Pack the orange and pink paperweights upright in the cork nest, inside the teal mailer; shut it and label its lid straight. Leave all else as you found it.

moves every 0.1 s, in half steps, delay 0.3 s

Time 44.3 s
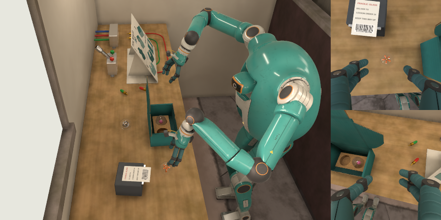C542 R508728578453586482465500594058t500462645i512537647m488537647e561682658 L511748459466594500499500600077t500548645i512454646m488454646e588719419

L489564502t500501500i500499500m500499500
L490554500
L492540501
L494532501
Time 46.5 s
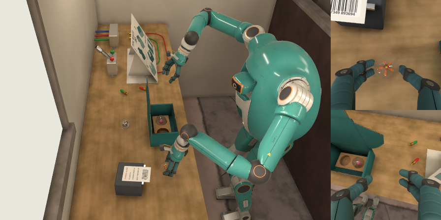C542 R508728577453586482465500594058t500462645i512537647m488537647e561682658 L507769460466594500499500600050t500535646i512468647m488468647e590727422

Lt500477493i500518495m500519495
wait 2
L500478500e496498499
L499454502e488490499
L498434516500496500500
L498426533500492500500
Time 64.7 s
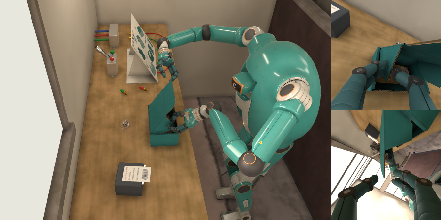C542 R507715559512522403579558523032t500475645i512524646m488524647e563706656 L510744502423561519490459591000t500509645i512497645m488492647e580713421

R492502467502500491500t500505500i500496500m500495500
R493504460500500493500t500503499m500497499
R499508459t500510497i500493498m500492498
R502508464t500502500i500499500m500498500
R504506471t500506499i500495499m500495499
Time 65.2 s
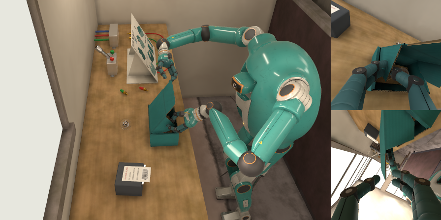C542 R507715556512522403580555523023t500479645i512520646m488520647e561706653 L510744502423561519490459591000t500509645i512497645m488492647e580713421

R503504482t500496502i500502501m500503501
Rt500496501
Ri500502501
Lt500469479i500506498m500530481
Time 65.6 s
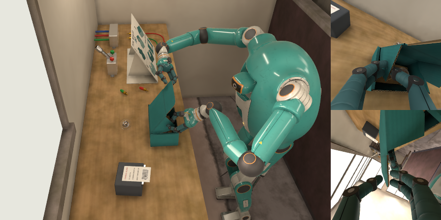C542 R507716549513522403581554523014t500485644i512517646m488515646e559708650 L510744502423561519490459591000t500509645i512497645m488492647e580713421

Rt500504500i500497500m500496500
Ri500495500m500495500
Rt500504500m500495500
Rt500504500i500495500m500495500
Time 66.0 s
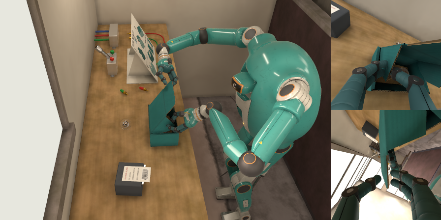C542 R507717547513522403581554523019t500481645i512518647m488518647e558708650 L510744502423561519490459591000t500509645i512497645m488492647e580713421

Rt500504500i500495500m500495500
Rt500504500i500495500m500495500
Rt500504500i500495500m500495500
Rt500504500i500498500m500494500
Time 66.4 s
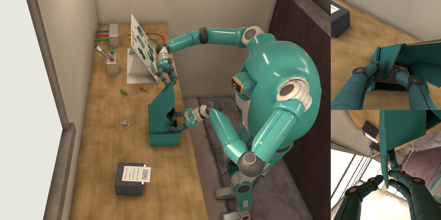C542 R507717547513522403581554523008t500487645i512512647m488512647e558708650 L510744502423561519490459591000t500509645i512497645m488492647e580713421

Rt500504501i500501500m500498500
Rt500505498i500495498m500495498
Rt500516491i500485493m500486493
Rt500525483i500477488m500477487
R498500499t500527482i500476487m500476486 Li500505499
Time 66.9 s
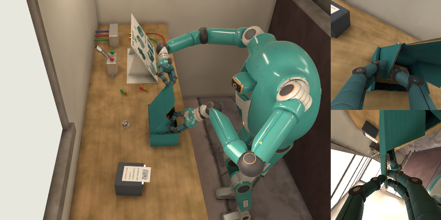C542 R507717547513522403581554523001t500491646i512509647m488508648e559708650 L510744502423561519490459591000t500509645i512497645m488492647e580713421

Rt500527482i500476487m500475486
hold
R497500500
Rt500526483
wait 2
Lt500483491i500503499m500517492
Lt500499500i500501500m500501500
Lt500501500i500498500m500498500
R498500499 Lt500502500i500497500m500497500
Lt500502499i500495500m500496500
Lt500507499i500489500m500493499
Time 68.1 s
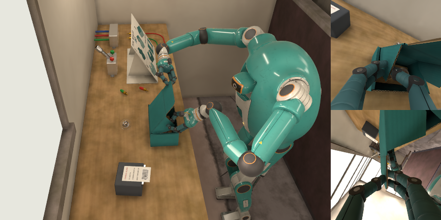C542 R507717547513522403581554523000t500494644i512508646m488506647e558708650 L510744502423561519490459591000t500511646i512497645m488492647e580713420

Lt500516500i500481501m500483499
Lt500522500i500475501m500474498
Lt500523500i500473501m500471499
Lt500515500m500484500
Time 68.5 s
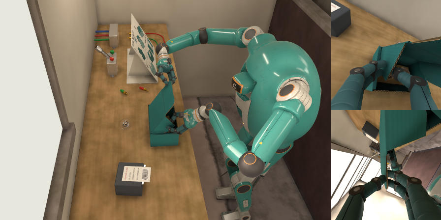C542 R507717547513522403581554523000t500493644i512507646m488506647e558708650 L510745501424562519489459590008t500515645i512492645m488486647e581713420

Lm500494501
Lm500501501
L510492497
L528478493
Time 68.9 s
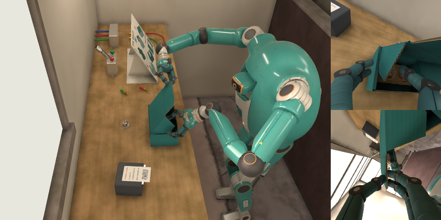C542 R507717547513522403581554523000t500493644i512507646m488506647e558708650 L510745501424562519489459591057t500537646i512466647m488460646e581713420

L538466486497504500500
L538462479492512501500
R503502500499500504500 L531462478484520501500
R506506499500500513500 L518470479480526500500
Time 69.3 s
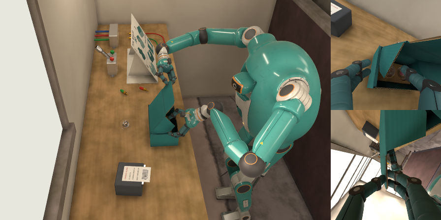C542 R507717547513522403581554523000t500493644i512507646m488506647e558708650 L512743501424562519489459591065t500542646i512459647m488459647e581712419

R510510500498500523500 L510474477479528502500
R514514501497500530500 L510474477479530502500
R516516499498500536500 L510474477479530502500
R514516501498498539500 L507474478479530502500
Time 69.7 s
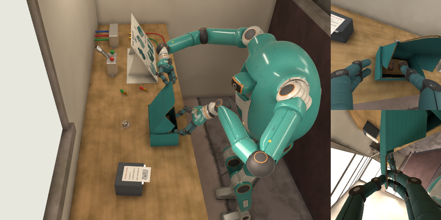C542 R507717547512522403579558523000t500493644i512507646m488506647e559708650 L519736497426564523502468595065t500542646i512459647m488459647e585701412

R514516501497498538500 L507476480477530500500
R514518501497500538500 L505478486477530500500
R513518500497500540500 L502480497477530500500
R510520500497500540500i500475487m500478488 L500484510479530502500
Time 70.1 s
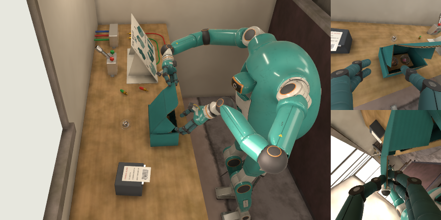C542 R510720548507523403562576522000t500493644i512508646m488505646e563712653 L521730492431567528524484596065t500542646i512459647m488459647e591689407

R507522500498498539500 L497488520479528502500
R507526500500498540500 L495490526477528500500
R506524499498500539500 L493490530477530500500e463482522
R508524499498500539500 L493490532477530500500
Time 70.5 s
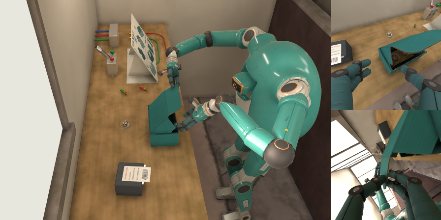C542 R513722548501521402541589520000t500493645i512509647m488504646e568716655 L522726491436571530542499591065t500542646i512459647m488459647e592681406

R508520499500500540500 L494490531479530502500
R508524499500500540500i500473485m500480488 L496492532479530502500
R506524499500500540500 L493488532479528502500
R503522500500500540500 L493490532477528500500
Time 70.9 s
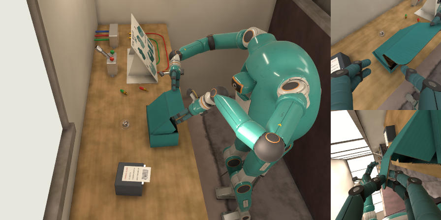C542 R515727548495520402512597519000t500493645i512509647m488504646e573722655 L521724498443576531562515577065t500542646i512459647m488459647e584678411

R501522498501500538500 L494492531477528500500
R501524498501502538500 L494492531479530502500
R501524498501502538500 L492496537479530502500
R501522498501502538500 L488502546477528500500
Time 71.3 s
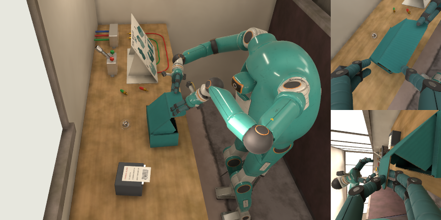C542 R516732548490517402484597519000t500493645i512509647m488504646e579728655 L520722504449581530577527558066t500542646i512459647m488459647e576676417

R500520497501502538500 L482508557477528500500
R497520498501504538500 L477516563479528502500
R495518496501504538500 L479516562482526501500
R495518496501504538500 L484514548486520502500
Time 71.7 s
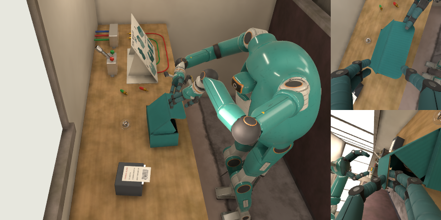C542 R517736548484514402458589519000t500493644i512509647m488504646e584735652 L519721513455585526587535535066t500542646i512459647m488459647e567673426

R495514496502504534500 L490508530492512501500
R497512498501504526500
R497508498501502516500 L499502502
hold
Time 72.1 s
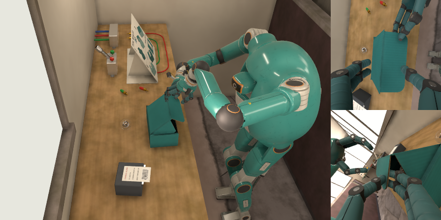C542 R516740548478509403435573521000t500493644i512509647m488504646e589742648 L515724525459588522591539513066t500542646i512459647m488459647e557674440

R500500497500500503500 L500500500500500500500
hold
Ri500472484 L500500500
Rt500524486i500474486m500481490
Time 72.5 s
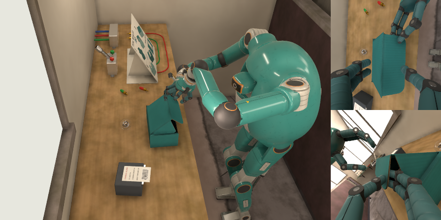C542 R515741548476507403427565523000t500493644i512509647m488504646e591745646 L514725527459589522591540510066t500542646i512459647m488459647e556674441

R497498498t500511495i500488495m500491496 L494514498
R492494497t500499500i500501500m500501500 L486532495500498503500
R491494498t500498500i500502500m500502500 L482542494500496503500e497516500
Rt500498500i500503500m500503500 L482540494e498516503
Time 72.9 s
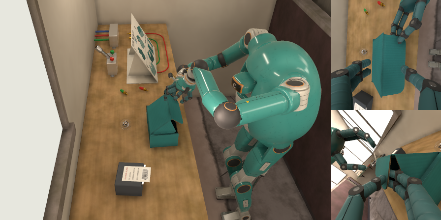C542 R515741548476507403427564522000t500493644i512509647m488505646e591745646 L514725527459589522591540510066t500542646i512459647m488459647e556674441

R496498515t500497500i500503500m500504500 L488526496499498502500
R495496536t500495500i500505499m500507500
R504488558t500495499i500503499m500507500 L499502502
R518472569t500496500i500501499
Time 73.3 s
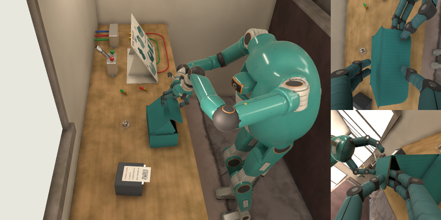C542 R514740548476506403427564522003t500489645i512512648m488507646e590745646 L510733525458588521591541512066t500542646i512459647m488459647e556677441

R527466560t500499500 L494510501500500497500
R528468546t500501501e531474538 L487522498502500491500
R517478528 L482530497503500490500
L480528497503500490500
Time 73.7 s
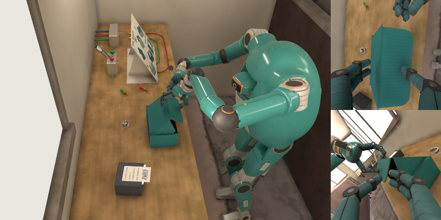C542 R516736560476507403427564523014t500483645i512515646m488514646e595742651 L510734525458588520591541512066t500542646i512459647m488459647e556678442

L481522498501500488500
L482516497501500488500t500498500
R500500500 L484514498501500488500
L484516498501500488500
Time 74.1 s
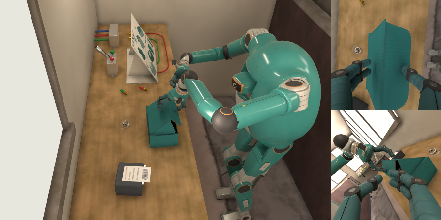C542 R519732565476507403427564523013t500484646i512515646m488514646e599738657 L507739525465591522594533512067t500543646i512459647m488459647e555681443

L484516498501500488500
L484516498501500488500t500498500
L484516498501498488500
L484514498503498490500t500497500
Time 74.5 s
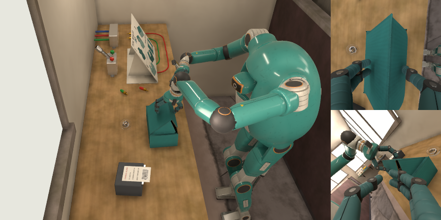C542 R519732565476507403426564523013t500485646i512515646m488514646e599738657 L504742525474594523596523512067t500543645i512459647m488459647e554682445

L488510499502500494500
L494506498
hold
L498502499t500496500
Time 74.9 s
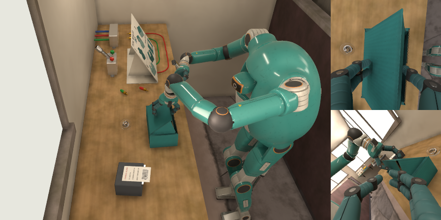C542 R519732565476507403426564523013t500485646i512515646m488514646e599738657 L502744524482595524598515513067t500543645i512459647m488459647e553685448

hold
L497508498498500503500
L496518499498500509500t500496500
L498522499498500513500
L501518498498500513500
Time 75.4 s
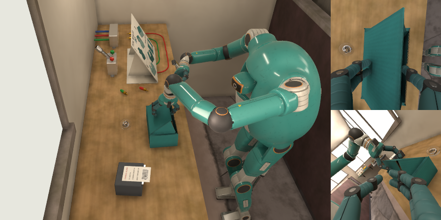C542 R519732565476507403426564523013t500485646i512515646m488514646e599738657 L502745524483595524598514513066t500543645i512459647m488459647e553685448

L504516498498500513500
L506514499499500512500m500502500
L506514499499500512500
L506514499497500510500m500503500
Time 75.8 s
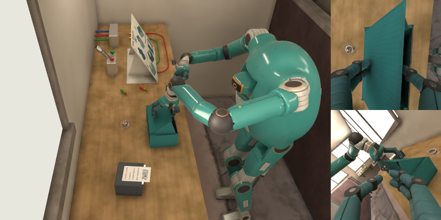C542 R519732565476507403426564523013t500485646i512515646m488514646e599738657 L501748524475594523597523513066t500542645i512459647m488457647e553686447

L504510498498500506500m500504500
L501506498500500503500m500505500
hold
Lt500498500m500506500
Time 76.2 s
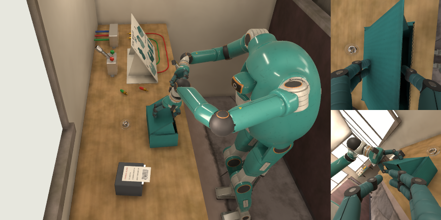C542 R519732565476507403427564523013t500485646i512515646m488514646e599738657 L502749525467592522594531512067t500541645i512459647m488456646e554687445

hold
L506504499499500494500m500507501
L513502500501500488500
L516502499502498484500m500508500
L517502500502500481500i500502500m500505500
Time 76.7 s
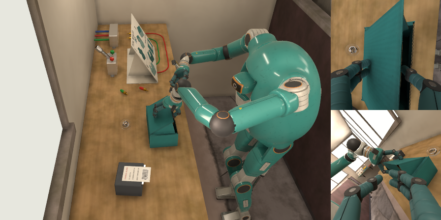C542 R519732565476507403426564523013t500485646i512515646m488514646e599738657 L502750525466591522594532512067t500541645i512459647m488456646e554687445

L518502503503500480500t500494500i500506500m500508500
L513504502501500478500m500508500
L513508502501500478500m500510500
L513510502501500478500t500496499m500511500
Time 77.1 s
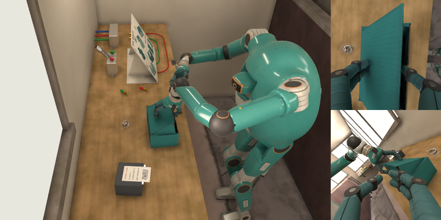C542 R519732565476507403426564523013t500485646i512515646m488514646e599738657 L505749525474594523596524512070t500542646i512457647m488453647e554687445

L513512502503500480500t500495499m500510500
L512512501503500482500
L512516501503500482500t500494499
L509516502500500483500t500493499i500508499m500514500
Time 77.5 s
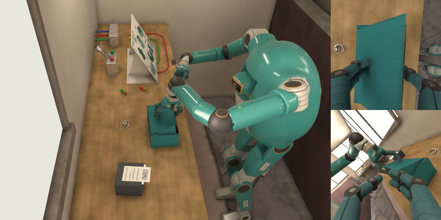C542 R519732565476507403427564523013t500485646i512515646m488514646e599738657 L506749525486596524599511513070t500540646i512457647m488449646e553687447

L507518500500500483500
L507518500502500481500t500491499i500507500m500517501
L510520500502500481500t500489499i500508500m500518502
L507520500502500481500m500520502
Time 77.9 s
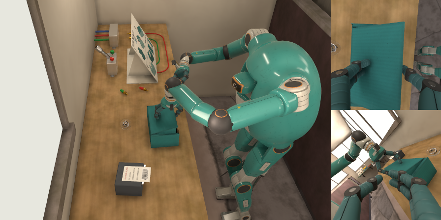C542 R519732565476507403426564523013t500485646i512515646m488514646e599738657 L507749525493596526599504513072t500541646i512458647m488446645e553688449

Lt500488498i500505499m500521501
Lt500492499m500520501
Lt500510501i500493501m500504501
Li500492501m500502501
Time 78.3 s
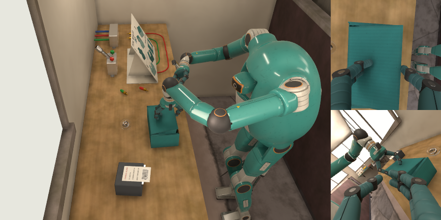C542 R520732565476507403426564523013t500485646i512515646m488514646e599738657 L508749525499597526599498513069t500540646i512463646m488444645e552689450

hold
Lt500497500i500503500m500504501
L504490498t500488500i500512500m500512501
L504466495t500488500i500512500m500513501
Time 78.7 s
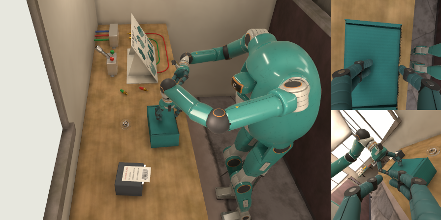C542 R519732565476507403426564523013t500485646i512515646m488514646e599738657 L508751525503596526599494513058t500536645i512464646m488458646e552689451

L497452470496500505500t500489500i500512500m500512500
L493458437489500514500t500494500i500505500
L489478409482500521500i500504500m500505500
L488494396479500524500i500501500m500501500
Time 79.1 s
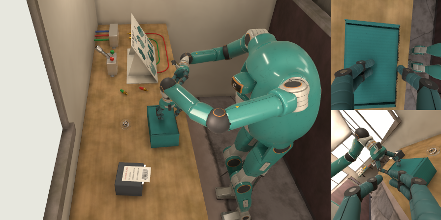C542 R519732565476507403427564523013t500485646i512515646m488514646e599738657 L508748525504596526599492513047t500531646i512469647m488466647e552688450

L486502392481502526500t500496499i500504499m500502500e538474433
L486506392481502526500t500499500i500501500m500503500e541476439
L488508393479500524500
L488512393481500526500t500502500
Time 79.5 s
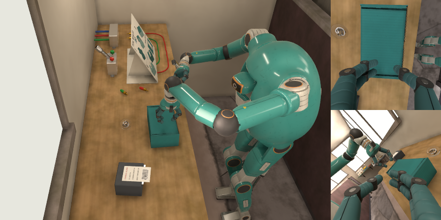C542 R519732565476507403426564523013t500485646i512515646m488514646e599738657 L506742507490598515599508513034t500526646i512475647m488473647e557681439

L488522393481500526500t500501500
L487524395480500527500
L486526396480500527500
L487530395479500524500
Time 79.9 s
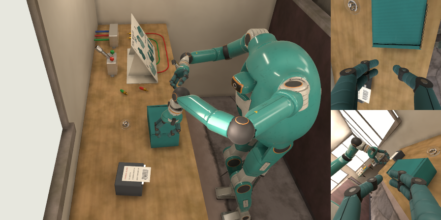C542 R519732565476507403426564523013t500485646i512515646m488514646e599738657 L503743483471596501595529510031t500524646i512476647m488475647e567677426

L486532396479500524500
L487534400481500526500
L490528417484500521500
L493520437488500516500
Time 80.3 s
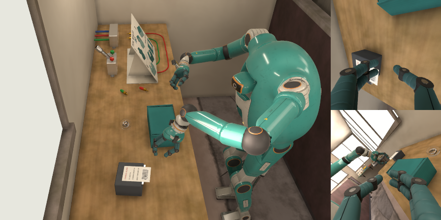C542 R519732565476507403426564523013t500485646i512515646m488514646e599738657 L499749460453587487588548504032t500525646i512476647m488476647e577679416

L497512465
L500506487498500503500
hold
hold
